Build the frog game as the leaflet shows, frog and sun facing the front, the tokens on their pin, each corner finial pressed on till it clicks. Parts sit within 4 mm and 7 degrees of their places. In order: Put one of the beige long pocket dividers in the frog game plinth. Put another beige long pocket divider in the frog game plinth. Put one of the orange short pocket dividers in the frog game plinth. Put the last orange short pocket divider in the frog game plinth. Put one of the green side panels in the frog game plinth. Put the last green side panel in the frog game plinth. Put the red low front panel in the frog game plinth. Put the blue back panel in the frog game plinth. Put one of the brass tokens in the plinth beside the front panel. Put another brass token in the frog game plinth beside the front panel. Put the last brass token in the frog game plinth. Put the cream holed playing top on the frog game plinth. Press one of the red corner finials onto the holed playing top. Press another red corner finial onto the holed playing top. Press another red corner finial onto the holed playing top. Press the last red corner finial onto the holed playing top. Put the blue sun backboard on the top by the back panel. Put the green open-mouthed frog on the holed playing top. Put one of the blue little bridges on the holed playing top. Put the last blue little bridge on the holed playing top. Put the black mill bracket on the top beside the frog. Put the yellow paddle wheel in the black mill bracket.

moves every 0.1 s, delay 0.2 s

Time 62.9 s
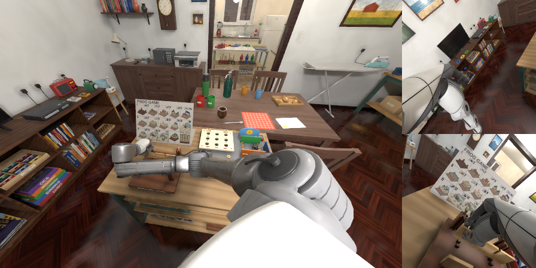C543 R422658380505598521519479596001t517540634i526556635m506558635r489539568e503622335 L376560214500600500585499447104t509510633i525388635m506387635r489387631e405535118 E458542

hold
hold
hold
R502499500
R503499500
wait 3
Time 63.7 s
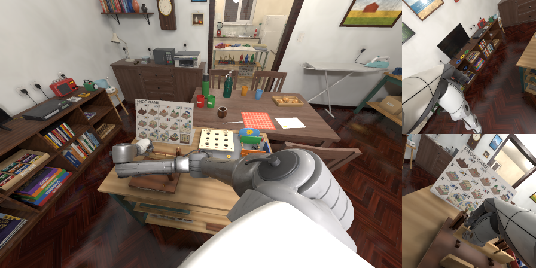C543 R423658380505598521519479596001t517540634i526556635m506558635r489539568e504622335 L376560214501600500585499447104t509510633i525388635m506387635r489387631e405535118 E458542

R502502500498500499500
R502505500497499499500
R502506500
R502506500
R501505500
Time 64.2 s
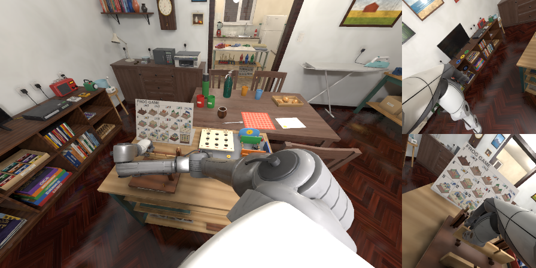C543 R423660380506598518518481597001t517540634i526556635m506558635r489539568e504622335 L376560214501600500585499447104t509510633i525388635m506387635r489387631e405535118 E458542

R501505500501500500500
R501505499502500500500
R501505498503500500500
R501505498503500499500
R501504499503500499500
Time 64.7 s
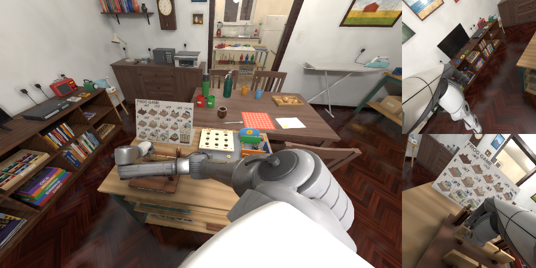C543 R423664380506598520518479596001t517540634i526556635m506558635r489539568e504623334 L376560214501600500585499447104t509510633i525388635m506387635r489387631e405535118 E458542

hold
hold
hold
R502500500t502510497i499495498m500496498r500499501
Rt500499500i500499500m500499500r500500499
Ri500501500m500501500r500501500
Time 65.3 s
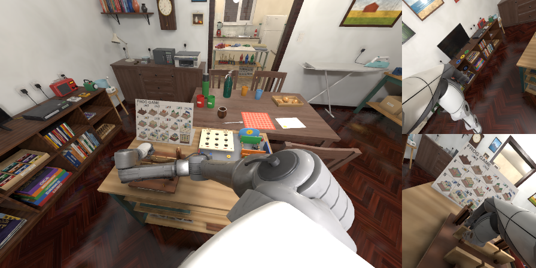C543 R423665380507597523517476595001t517540634i526556635m506558635r489539568e504624333 L376560214501600500585499447104t509510633i525388635m506387635r489387631e405535118 E458542

Rr500501500
Rt500500499i500501500m500501500
Rt500499500i500501500m500502500
Rt499496500i500505500m500506500
Rt499495500i499508499r500502502
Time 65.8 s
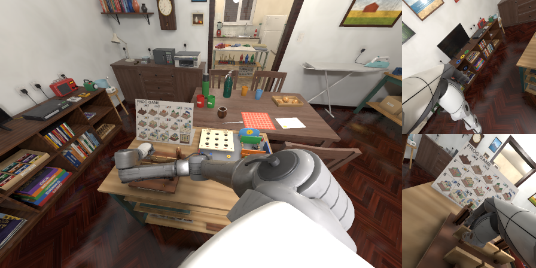C543 R423665380507597523517476595005t516538634i526558636m507559635r489540568e504624333 L376560214501600500585499447104t509510633i525388635m506387635r489387631e405535118 E458542

Rt500497500
Rt500501500i500503500r500503502
hold
Rr500501501
hold
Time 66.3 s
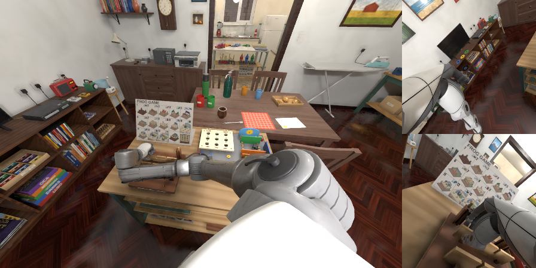C543 R423665380507597523517476595016t516534634i526566635m507565635r489542570e504624333 L376560214501600500585499447104t509510633i525388635m506387635r489387631e405535118 E458542

hold
R504490500
R508479500e506496509
R520473502499500501500e516497514
R532472505498500501500
R545474507497500500500
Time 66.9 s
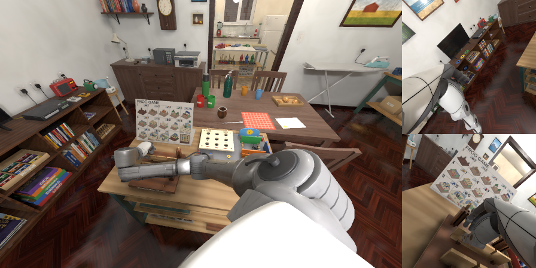C543 R424662380507597523517476596014t516535634i526565635m507565635r489543571e505623335 L376560214501600500585499447104t509510633i525388635m506387635r489387631e405535118 E458542

R554478507497500500500
R559483507497500500500e551503512
R560487507497499500500e553501510
R560490508496499500500e554501505
R561493507496500501500e555500502
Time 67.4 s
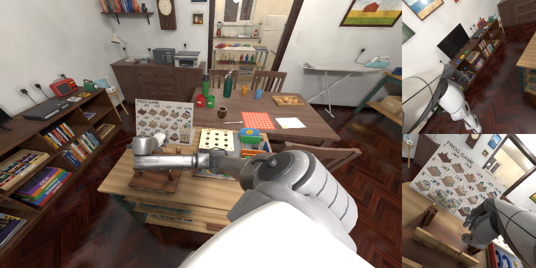C543 R448649383505598519517481597014t516535634i526565635m507565635r489543571e527625342 L376560214501600500585499447104t509510633i525388635m506387635r489387631e405535118 E458542

R561495507496500501500e556497499
R561496507495500500500e556495496
R561498506495499500500e556492493
R561499506496499500500e558490490
R561500506496500500500e557487487
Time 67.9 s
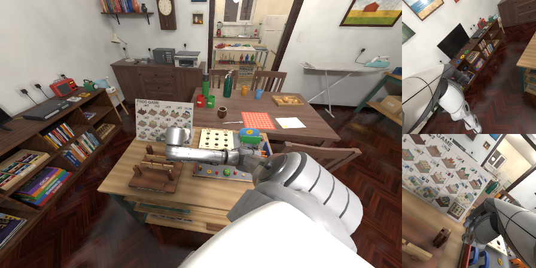C543 R480645387503599512515488598014t516535634i526565635m507565635r489543571e558624342 L376560214501600500585499447104t509510633i525388635m506387635r489387631e405535118 E458542

R561501506496500501500e556484484
R560502505496499501500
R559502505496499501500
R560503505496499500500
R560504504496499500500
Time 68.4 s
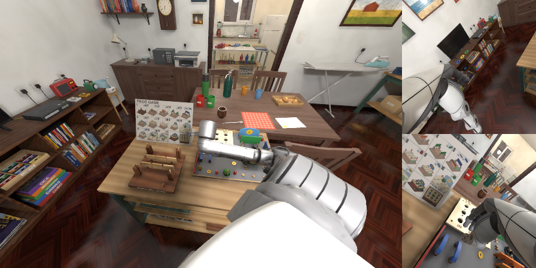C543 R512646390501600504514496599014t516535634i526565635m507565635r489543571e590617334 L376560214501600500585499447104t509510633i525388635m506387635r489387631e404535118 E458542

R560505504496500501500
R559506504496500501500e539475471
R559507504497499500500
R559508503497499500500
R558510503497500500500
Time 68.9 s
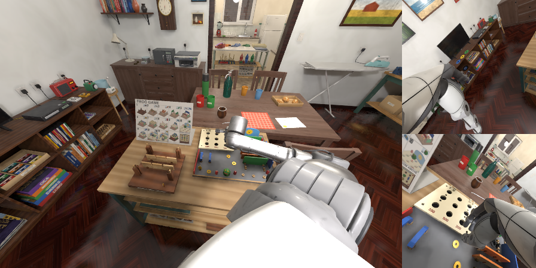C543 R544648393499600495512505599014t516535634i526565635m507565635r489543571e615604320 L375560215501600500585499447104t509510633i525388635m506387635r489387631e404535118 E458542

R556511502498500500500
R551512502498500500500
R544513501
R535513501499500500500e508492488
R526513501
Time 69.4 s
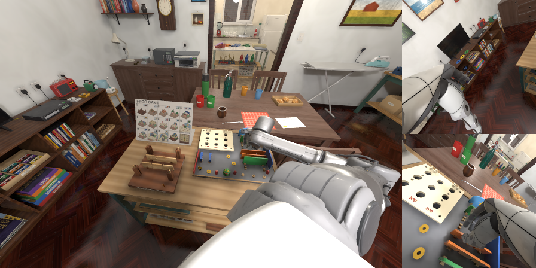C543 R574654395499599489510511599014t516535634i526565635m507565635r489543571e627595305 L375560215500600500585499447104t509510633i525388635m506387635r489387631e404535118 E458542

R516511500
R507509499
R503505499
hold
hold
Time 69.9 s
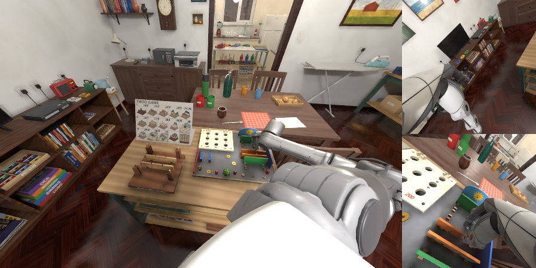C543 R587661396498599488510512599014t516535634i526565635m507565635r489543571e629594301 L375560215500600500585499447104t509510633i525388635m506387635r489387631e404535118 E458542

hold
hold
hold
R498499500
hold
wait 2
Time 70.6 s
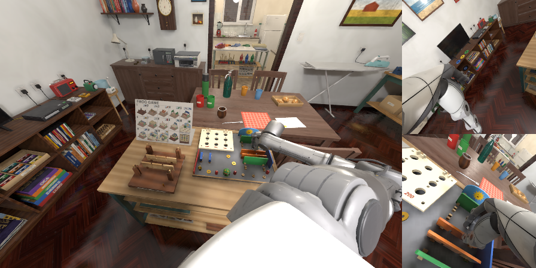C543 R587662396499599488510512599014t516535634i526565635m507565635r489543571e629594301 L375560215500600500585499447104t509510633i525388635m506387635r489387631e404535118 E458542

R500504498
R499510497
R499512498
R500512499
R500511499
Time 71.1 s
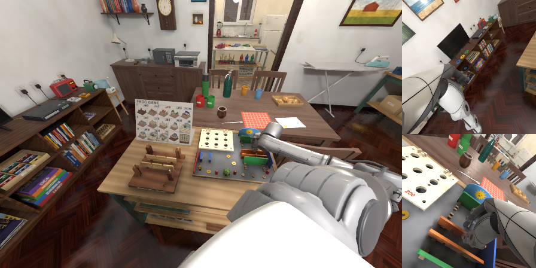C543 R586664396499599488510512599014t516535634i526565635m507565635r489543571e629596301 L375560215500600500585499447104t509510633i525388635m506387635r489387631e404535118 E458542

R500509499
R500506499
R500504499
R500502499501500500500
hold
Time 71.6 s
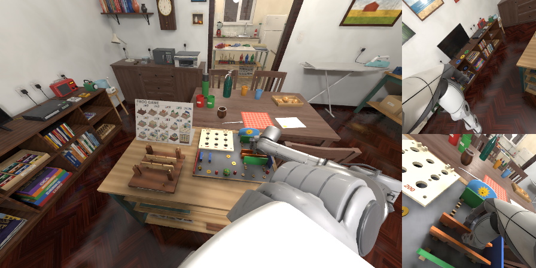C543 R586670396499599488510512599014t516535634i526565635m507565635r489543571e627599300 L375560215500600500585499447104t509510633i525388635m506387635r489387631e404535118 E458542

hold
Rt500501500i500498500m500499500
Rt501504500i500495500m500496500
Rm500496500
Rt501504500i499495500m500495500
Rt501503500i499495500m500495500
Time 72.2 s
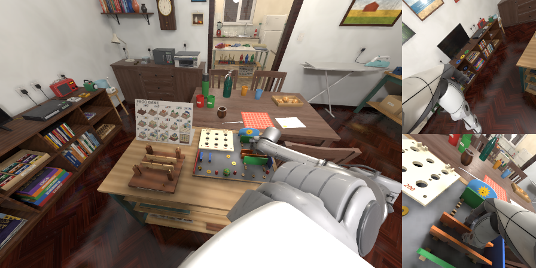C543 R586670396499599489510511599009t516538634i526562636m507563635r489543571e627600300 L375560215500600500585499447104t509510633i525388635m506387635r489387631e404535118 E458542

Rt500501500i500494500m500495500
Rt500502499i500498499m500499499
R501499499t501508497i499497498m500498498r500501498
Rt502515495i498495497m500496497r500500497
Rt501515495i498493497m500495497r500500497
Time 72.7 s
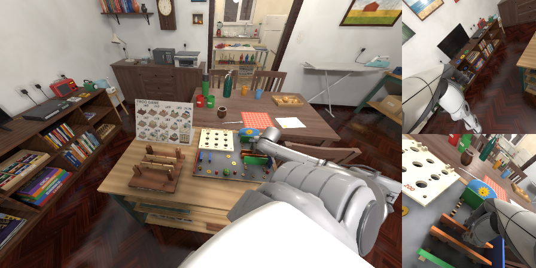C543 R586670396499599489510511599004t516538635i526558636m507559636r489543571e627600300 L375560215500600500585499447104t509510633i525388635m506387635r489387631e404535118 E458542

Rt501513496m499494497r500500497
Rt501512496r500500497
Rt501512496r500500497
Rt501512496r500501497
Rt501512496r500501497
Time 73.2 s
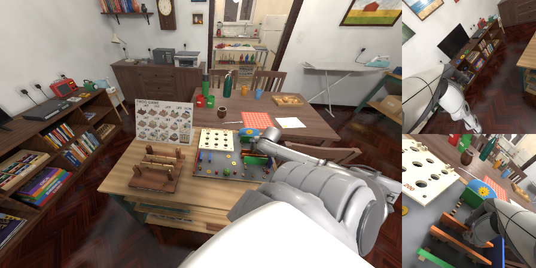C543 R586670396499599489510511599002t517541634i526559635m506559635r489543566e627600300 L375560215500600500585499447104t509510633i525388635m506387635r489387631e404535118 E458542

Rr500498501
Rr500499501
Rr500499502
Rr500499501
hold
Rr500499501
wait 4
R500496499
R500492499
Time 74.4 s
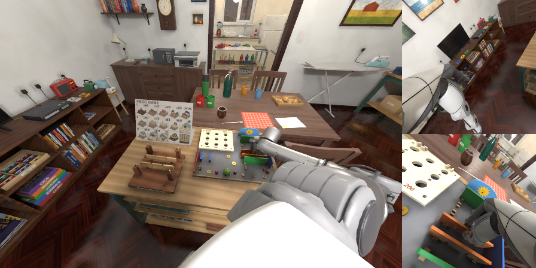C543 R586670396499599489510511599002t517541634i526559635m506559635r489541566e627600300 L375560215500600500585499447104t509510633i525388635m506387635r489387631e404535118 E458542

R500486499
R500482499
R500485499
R500490500
hold
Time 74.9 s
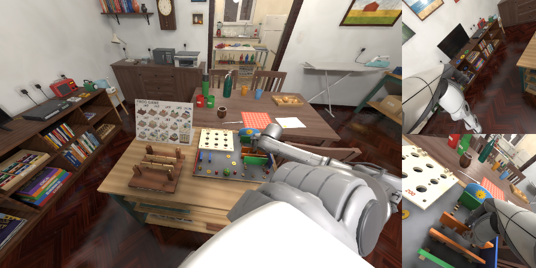C543 R586664396499599489510511599002t517541634i526559635m506559635r489541566e628597300 L375560215500600500585499447104t509510633i525388635m506387635r489387631e404535118 E458542

hold
R501499499
hold
R499497499
R495490499500499500500
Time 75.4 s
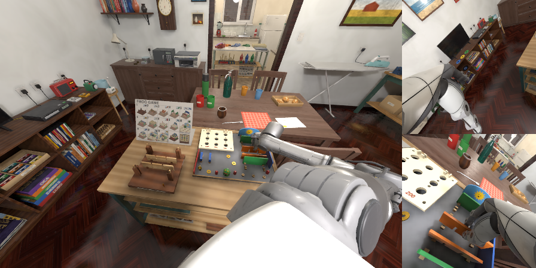C543 R586663396499599489510511599002t517541634i526559635m506559635r489541566e629596300 L375560215500600500585499447104t509510633i525388635m506387635r489387631e404535118 E458542

R490481498500498500500
R478475497500495500500
R464474495500491500500e501486514
R453474494500487500500e499486519
R446476493500485501500e495489523
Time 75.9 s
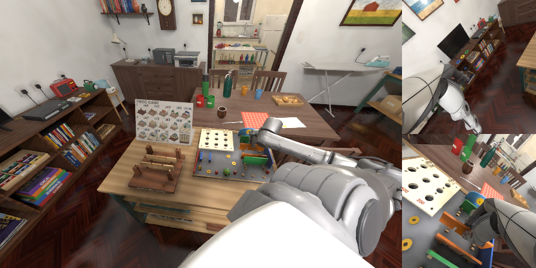C543 R579654395499599489505511599002t517541634i526559635m506559635r489541566e629593302 L375560215500600500585500447104t509510633i525388635m506387635r489387631e403535118 E458542

R443480492501483501500e492491526
R442482492501481501500
R442484491500480501500
R441485491500479501500
R440487490501479501500
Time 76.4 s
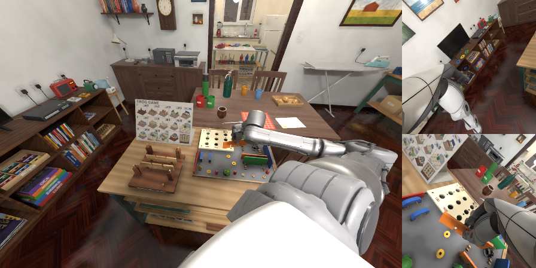C543 R552644391502600491478509597002t517541634i526559635m506559635r489541566e626587315 L375560215500600500585499447104t509510633i525388635m506387635r489387631e404535118 E458542

R440489490501478502500
R440490489500478502500
R441492489500478502500
R441493489501478502500
R440494488501478502500
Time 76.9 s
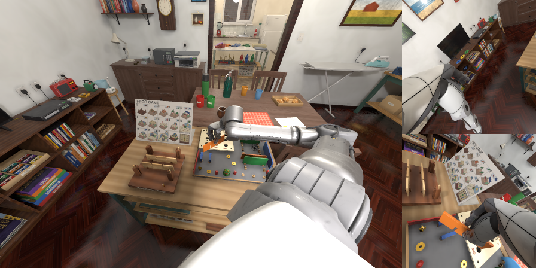C543 R517638385506600494438508578002t517541634i526559635m506559635r489541566e614585334 L375560215500600500585499447104t509510633i525388635m506387635r489387631e404535118 E458542

R440496488500478502500
R439498488500479502500
R440501487500480502500
R441503487500481502500
R444505487500482502500
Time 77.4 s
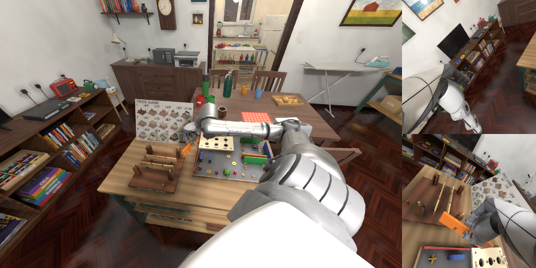C543 R485636378506600497413507548002t517541634i526559635m506559635r489541566e593592350 L376560215500600500585499447104t509510633i525388635m506387635r489387631e404535118 E458542

R449507488500485502500
R456511489500487502500
R462514490500489502500
R470516492500492502500
R477517494500494502500
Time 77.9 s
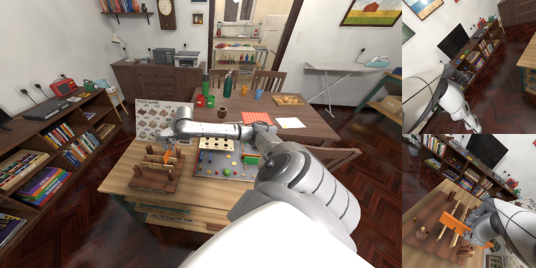C543 R458641372506600498402506521002t517541634i526559635m506559635r489541566e568601358 L376560214500600500585499447104t509510633i525388635m506387635r489387631e405535118 E458542

R485518496500496501500
R492516497501498501500
R497512498
R500507499
R501503500
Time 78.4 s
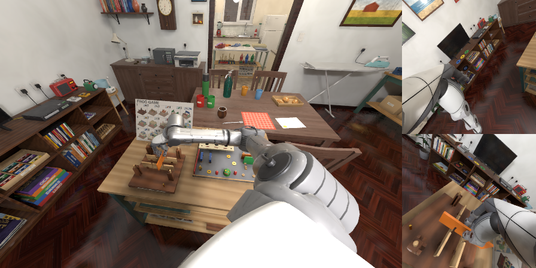C543 R448650370505600499401505513002t517541634i526559635m506559635r489541566e558606357 L376560214500600500585499447104t509510633i525388635m506387635r489387631e405535118 E458542

R501501500
hold
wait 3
R502499500
hold
R502499499
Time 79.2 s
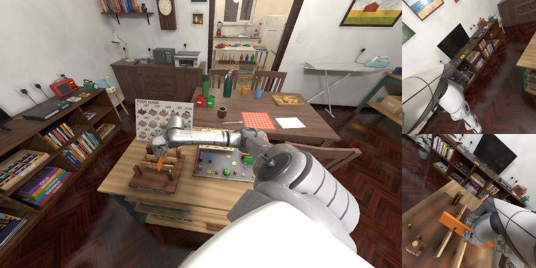C543 R448652370504600499401504513002t517541634i526559635m506559635r489541566e558608356 L376560214501600500585499447104t509510633i525388635m506387635r489387631e405535118 E458542

hold
hold
hold
R502502500499501500500
R502505499499502500500
R502509499500502500500
